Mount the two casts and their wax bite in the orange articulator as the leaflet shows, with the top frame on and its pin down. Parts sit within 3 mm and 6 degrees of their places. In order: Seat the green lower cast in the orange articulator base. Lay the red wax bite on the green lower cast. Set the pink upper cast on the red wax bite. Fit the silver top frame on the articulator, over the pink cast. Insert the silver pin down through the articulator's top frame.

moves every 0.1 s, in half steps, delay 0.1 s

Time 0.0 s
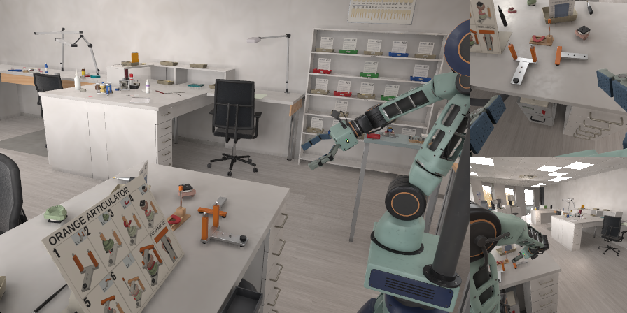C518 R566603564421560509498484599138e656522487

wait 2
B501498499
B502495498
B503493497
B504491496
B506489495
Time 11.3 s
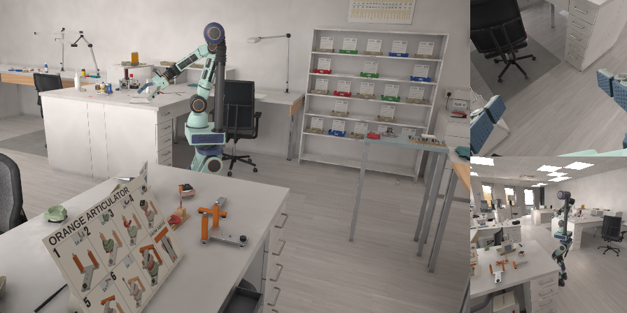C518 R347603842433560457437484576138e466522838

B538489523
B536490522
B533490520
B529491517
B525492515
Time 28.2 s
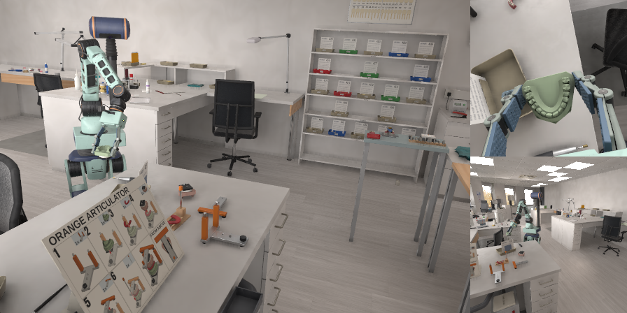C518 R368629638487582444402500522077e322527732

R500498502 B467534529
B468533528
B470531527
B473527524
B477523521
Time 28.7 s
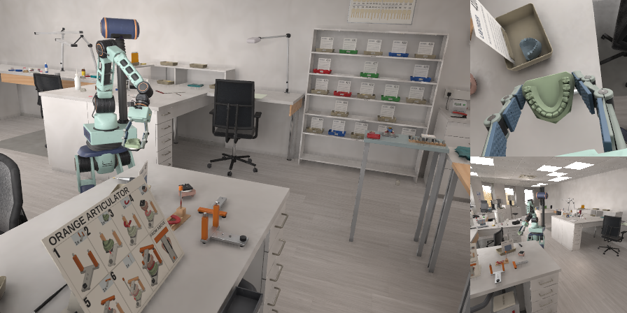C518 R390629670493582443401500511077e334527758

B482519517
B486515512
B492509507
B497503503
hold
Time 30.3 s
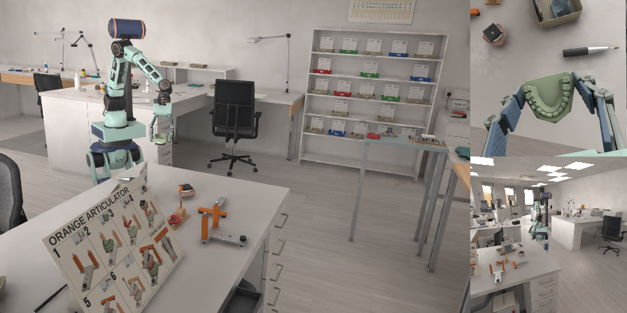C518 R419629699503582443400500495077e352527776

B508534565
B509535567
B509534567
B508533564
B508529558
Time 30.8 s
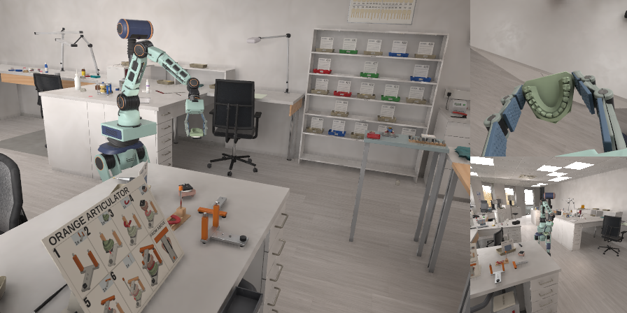C518 R461629737517582445405499470077e376527795

B507525550
B506520539
B504515528
B502508516
hold
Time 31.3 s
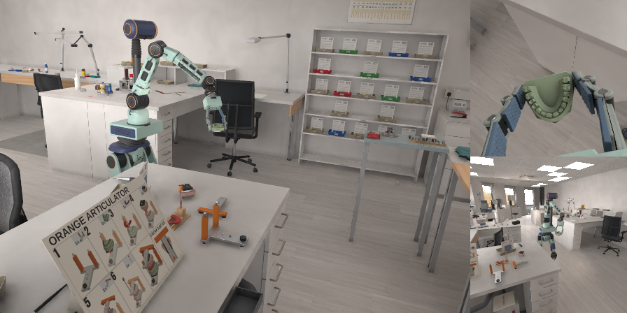C518 R481629766525582448410499456077e387527808

hold
hold
hold
hold
hold
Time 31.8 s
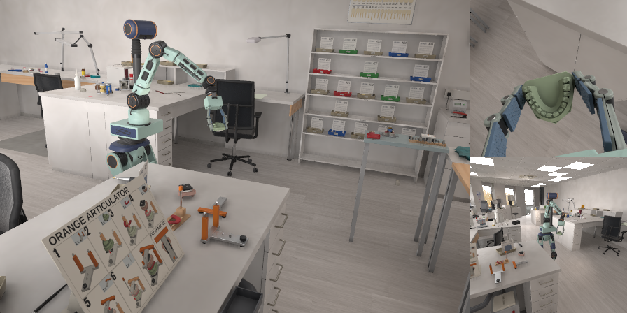C518 R481629767526582449411500455077e387527808

B503502499
B507504497
B511506495
B514509493
B517511492
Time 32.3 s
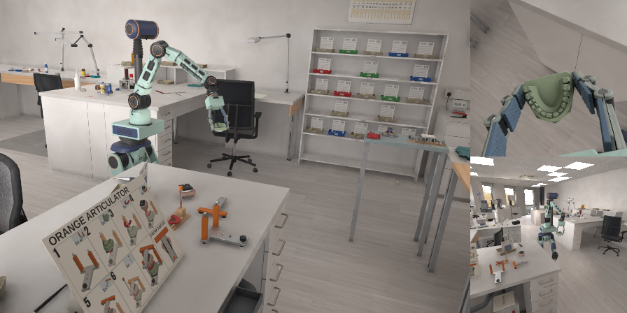C518 R483629766525582448410500456077e390527808

B521513490
B525515489
B528517487
B531518486
B535520484
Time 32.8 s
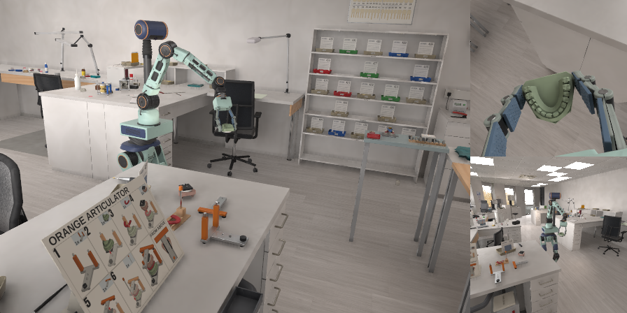C518 R496629761523582447408500460077e407527808

B538523483
B540524481
B543526480
B546527479
B548529478
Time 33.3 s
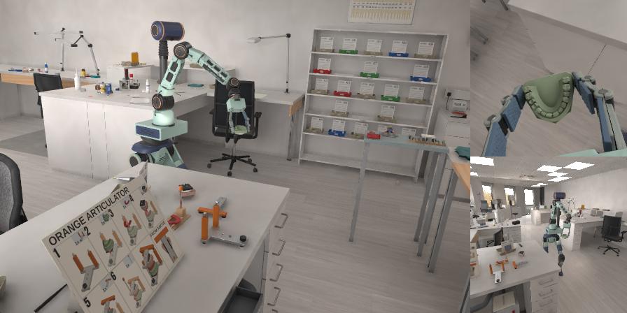C518 R517628753519582446406500467077e432527806

B551530477
B554531475
B555532475
B557533474
B558534473
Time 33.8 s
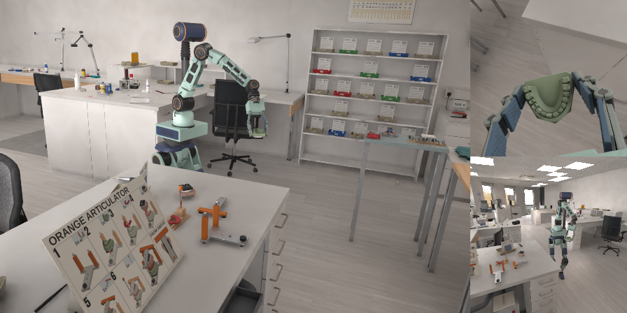C518 R543629740514582444403500476077e464527800

B559535472
B562536472
B563536472
B564537471
B564537470
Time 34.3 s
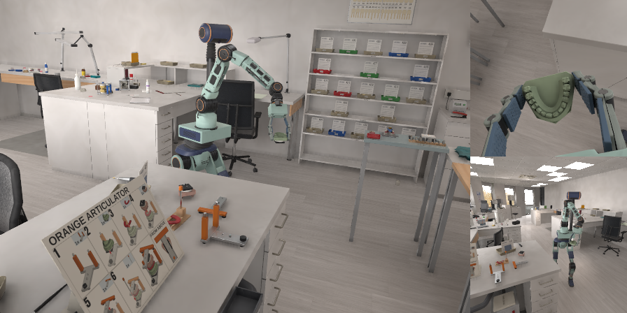C518 R571629722508582443401500486077e499527790

B564538470
B564537471
B565538471
B564537471
B563537471
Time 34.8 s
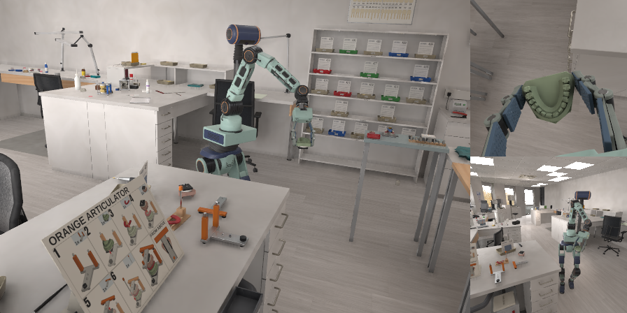C518 R598629700501582443400500498077e534527775

B563536471
B562536471
B561536472
B560535473
B559534473
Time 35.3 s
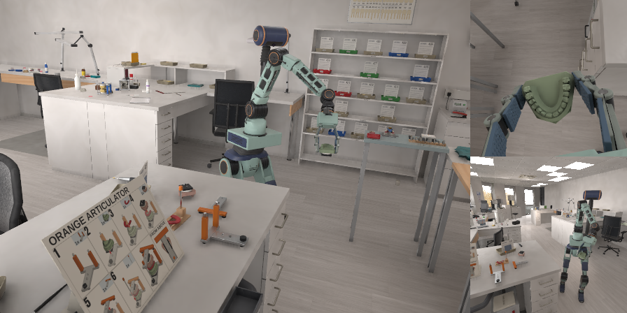C518 R620629678496582443400500508077e561527762

B556533474
B555532475
B552531476
B550530477
B549529478
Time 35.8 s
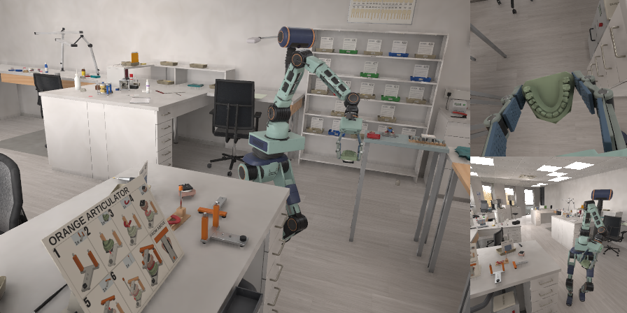C518 R641629652489582444402500518077e594527740

B546527479
B543525480
B540524481
B537522483
B534520484
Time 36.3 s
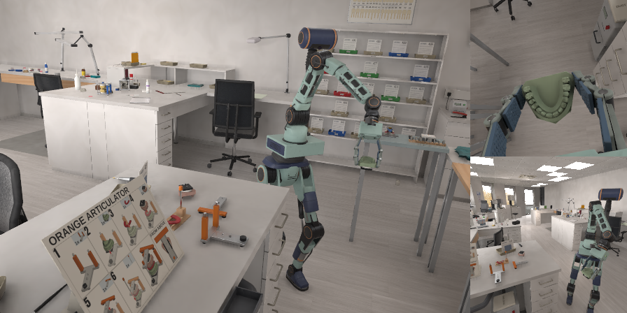C518 R654629632485582445403500526077e613527724

B531518486
B527517487
B524515489
B520512491
B517510492
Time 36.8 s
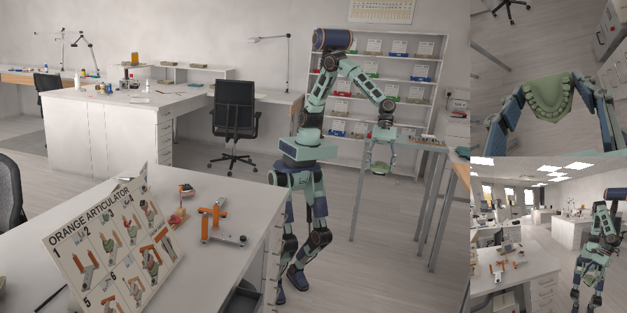C518 R662629618482582445405500531077e625527713

B514508494
B510506496
B506504497
hold
hold
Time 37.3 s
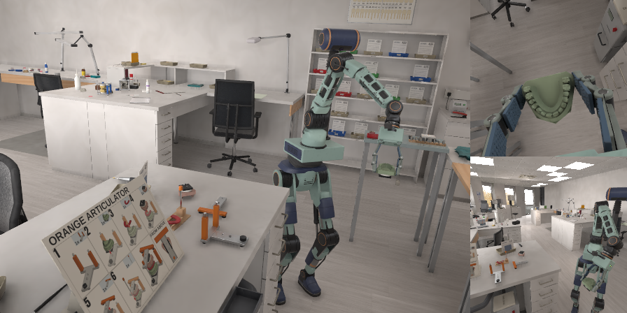C518 R665629613481582446405500532077e628527709

hold
B501501499
B504503494
B509505488
B514508481
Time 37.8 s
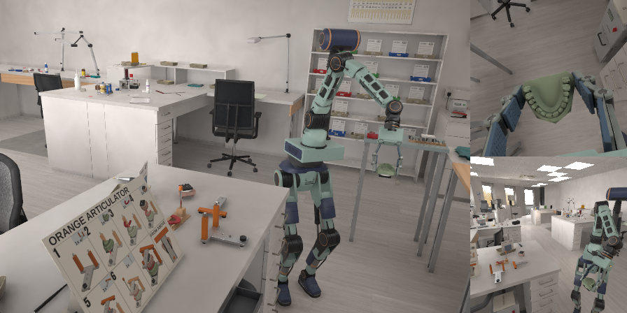C518 R664628612481582446406500533077e629527708

B519512475
B523515468
B528517462
B532518457
B536521451
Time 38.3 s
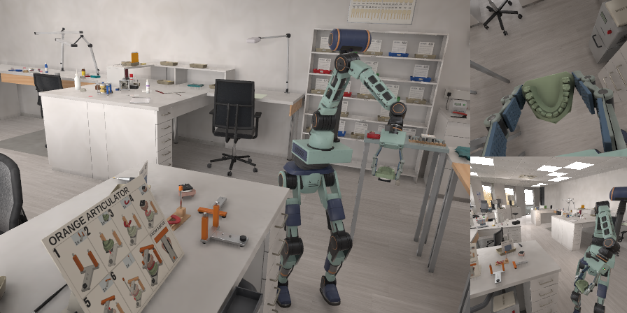C518 R658628598475582448410500544077e635527696

B540523445
B544525441
B547527437
B551528432
B554529428
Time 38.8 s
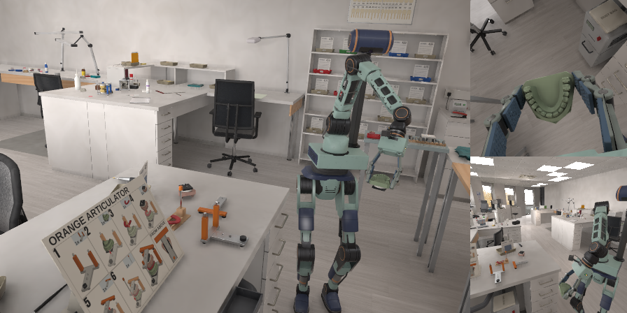C518 R642629573464582455422500563077e641527673

B556531424
B558532422
B559532421
B561533419
B562533417
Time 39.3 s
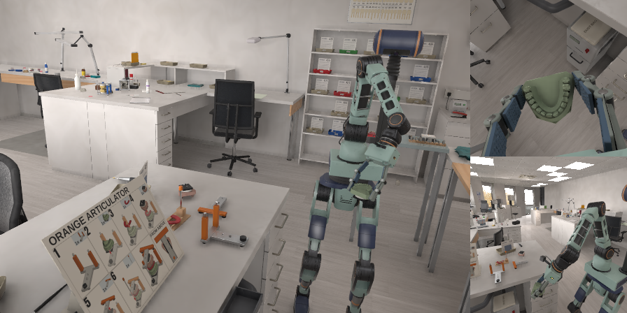C518 R612629547452582468444500583077e641527642

B563534416
B562533417
B561533418
B561533418
B560533419
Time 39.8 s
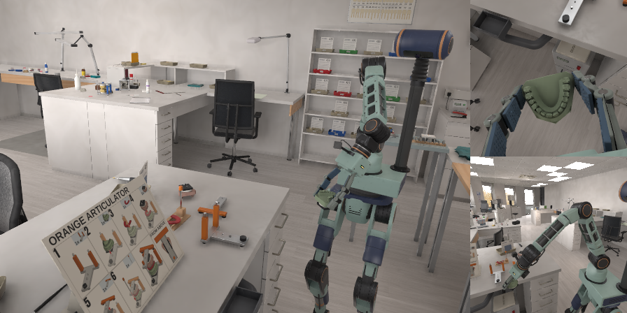C518 R573629530445582485473500596077e631527611

B559533420
B557531423
B555530427
B552529431
B548527435
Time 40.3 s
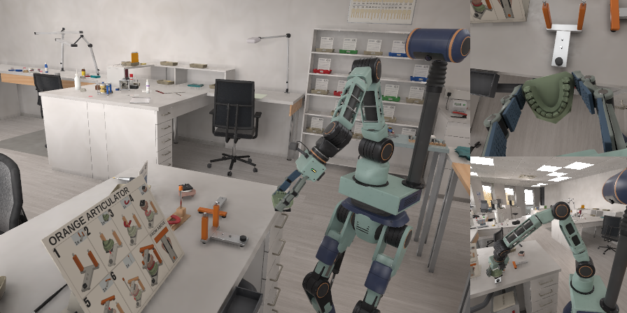C518 R534629525443582502503500600077e613527587

B545525439
B542524443
B538522448
B533520455
B529517460
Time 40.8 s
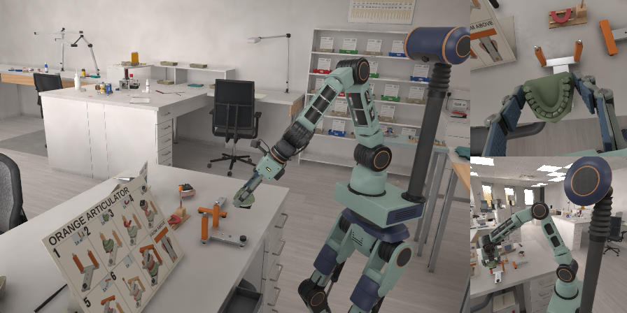C518 R507629529444582513523500597077e599527575

B525515466
B521513471
B516510478
B511507485
B506504492
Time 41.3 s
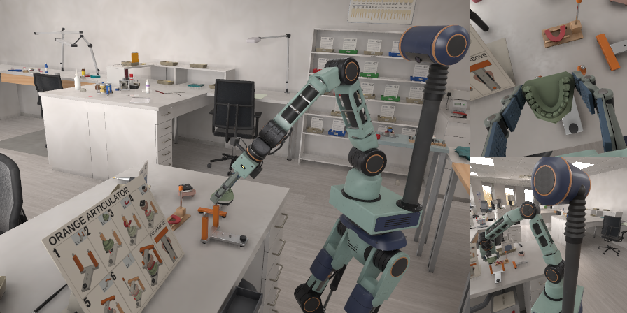C518 R491629534446582520535500594077e588527567

hold
hold
R513512513
R523524521500498500500
R525526523
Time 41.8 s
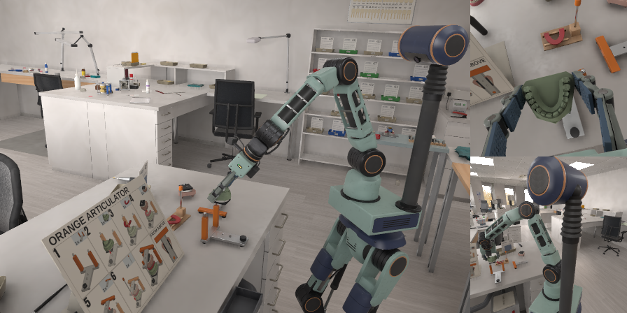C518 R492631536446582521536500593077e589526568

R523522519498498498500
R513514513
hold
hold
hold
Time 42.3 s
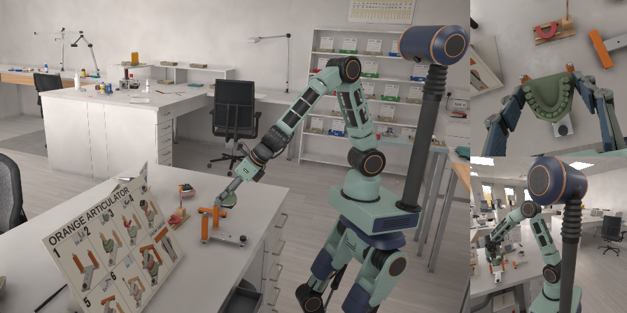C518 R496634540447582519534500594077e590525569

R504516496
R506534492500498500500
R506550492
R504558496500498500500
R502564498
